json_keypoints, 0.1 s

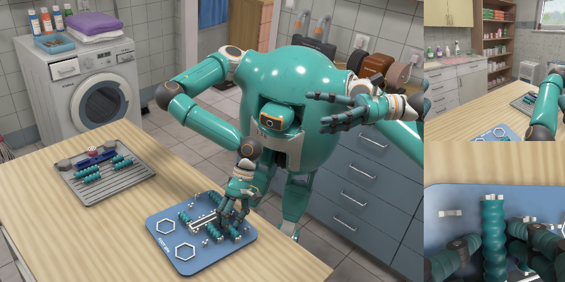R 504 9 44, 45 2 -89, 81 -41 41, 27, tips 0 -22 145, 12 21 147, -12 22 147. L 444 175 453, 46 -88 -7, -89 -46 -3, 126, tips 0 75 145, 12 -74 147, -12 -74 147. Base. Camera 1205 297 855, -73 -38 -56, -47 88 3
{"right": {"points": [449.4, 6.6, 150.6, 484.8, 18.9, 34.3, 523.0, -0.5, 53.3], "thumb": [0.0, -22.1, 145.4], "index": [11.5, 21.5, 146.6], "middle": [-11.5, 22.3, 147.0]}, "left": {"points": [388.3, 281.3, 461.3, 378.9, 141.5, 450.8, 508.5, 208.7, 455.7], "thumb": [0.0, 75.2, 145.4], "index": [11.5, -74.1, 146.5], "middle": [-11.5, -74.1, 146.5]}, "base": [0.0, 0.0, 0.000]}

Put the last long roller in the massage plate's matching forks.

{"right": {"points": [440.8, 6.5, 171.6, 475.4, 19.4, 54.8, 515.2, -0.8, 74.6], "thumb": [0.0, -23.1, 145.4], "index": [11.5, 21.9, 146.6], "middle": [-11.5, 22.2, 146.9]}, "left": {"points": [388.1, 281.6, 461.3, 378.6, 141.8, 450.8, 508.3, 209.0, 455.7]}, "base": [0.0, -0.2, 0.000]}
